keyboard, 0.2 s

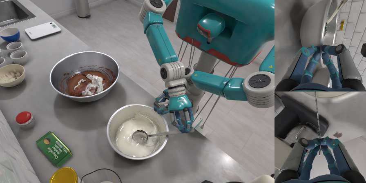R 195 550 310, 24 65 -72, 95 -1 31, 0, tips 0 -7 122, 6 0 122, 0 6 122, -7 0 122. L 118 619 435, -66 37 -65, 31 -66 -69, 7, tips 0 13 122, 7 0 123, 0 -7 123, -13 0 121. Camera 1614, 3 75 66, 100 -4 0

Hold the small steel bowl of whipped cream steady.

R> d1 f17 s1 middle 0 0 1 ring 0 0 -1 L> x7
